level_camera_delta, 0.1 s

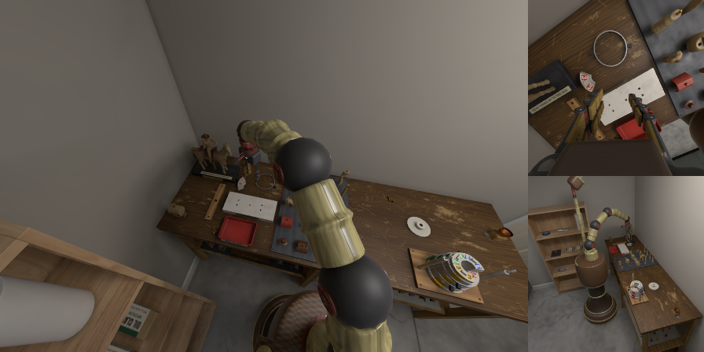R -59 750 581, 1 100 -1, 75 -1 -66, 53. Base. Head 16 52. Camera 1766, 0 79 61, 100 0 0

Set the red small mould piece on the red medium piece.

R462551536501467501500 B500500500
